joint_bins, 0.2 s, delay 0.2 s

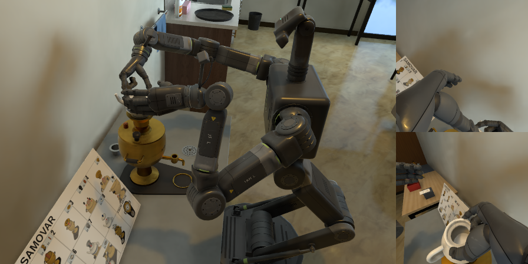R joints 102 13 -74 58 120 -65 16, 556 92 407, -45 51 -73, 75 66 0, 44, tips 15 7 125, 15 88 126, 7 45 63, -10 43 56, -22 42 51. L joints 61 30 0 133 31 -103 103, 492 244 515, 73 -64 -24, -66 -75 0, 96, tips 15 12 123, 21 -106 124, 4 -106 125, -13 -107 122, -28 -104 102. Torso joints 246. Base. Camera 274 960 921, 6 -80 -60, -99 -12 6

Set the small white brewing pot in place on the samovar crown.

126 129 128 130 127 129 128 77 128 128 128 128 128 128 128 128 128 128 128 128 128 128 128 128 128 128 128 128 128 128 255 128 128 128 128 128 128 128 128 128 128 128 128 128 128 128 128 128 128 128
